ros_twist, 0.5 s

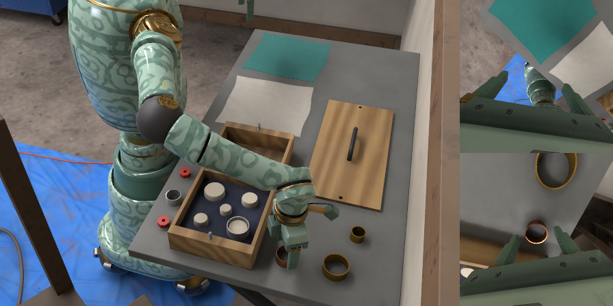R 288 -675 38, 0 0 -100, 0 -100 0, 70. L 382 152 207, 0 -1 -100, 1 -100 1, 110. Base. Camera 40 -1301 952, 14 72 -68, 98 -20 -1

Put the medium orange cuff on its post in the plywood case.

right_twist: {linear: {x: -0.001, y: 0.000, z: -0.031}, angular: {x: 0.00, y: 0.00, z: 0.00}}
right_gripper: {position: 0.070}
left_twist: {linear: {x: 0.000, y: 0.000, z: 0.000}, angular: {x: 0.00, y: 0.00, z: 0.00}}
left_gripper: {position: 0.110}
cmd_vel: {linear: {x: 0.000, y: 0.000}, angular: {z: 0.000}}
